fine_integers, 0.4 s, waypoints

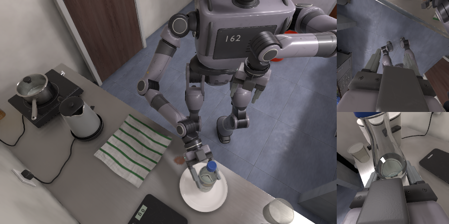R 623 -187 120, 87 32 -38, 35 -94 2, 67. L 386 -49 310, -1 0 -100, -46 -89 0, 65. Camera 813 -308 877, -55 -1 -83, 4 100 -4
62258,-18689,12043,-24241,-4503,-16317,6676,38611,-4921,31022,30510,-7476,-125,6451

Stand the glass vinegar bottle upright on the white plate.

62544,-18828,12239,-24212,-4537,-16366,5696,38561,-4966,30984,30524,-7474,-182,6451
